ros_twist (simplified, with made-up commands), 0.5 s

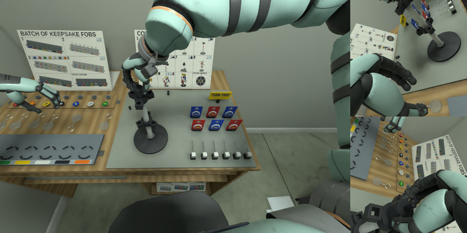R 418 30 294, -2 3 -100, 63 77 1, 22, tips 14 22 104, 20 57 105, 5 56 105. L 435 302 250, -1 0 -100, -35 94 0, 31, tips 13 -18 105, 20 -61 106, 6 -61 106. Base. Head -10 48. Camera 110 -13 552, 60 -12 -79, -18 -98 2

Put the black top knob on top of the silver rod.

right_twist: {linear: {x: 0.002, y: -0.001, z: -0.006}, angular: {x: 0.00, y: 0.00, z: -0.36}}
right_gripper: {position: 0.007}
right_thumb: {thumb_x: 0.000, thumb_y: 0.000, thumb_z: 0.000}
right_index: {index_x: 0.000, index_y: 0.000, index_z: 0.000}
right_middle: {middle_x: 0.000, middle_y: 0.000, middle_z: 0.000}
left_twist: {linear: {x: 0.000, y: 0.000, z: 0.000}, angular: {x: 0.00, y: 0.00, z: 0.00}}
left_gripper: {position: 0.031}
left_thumb: {thumb_x: 0.000, thumb_y: 0.000, thumb_z: 0.000}
left_index: {index_x: 0.000, index_y: 0.000, index_z: 0.000}
left_middle: {middle_x: 0.000, middle_y: 0.000, middle_z: 0.000}
cmd_vel: {linear: {x: 0.000, y: 0.000}, angular: {z: 0.000}}
head: {pan: 0.00, tilt: 0.00}
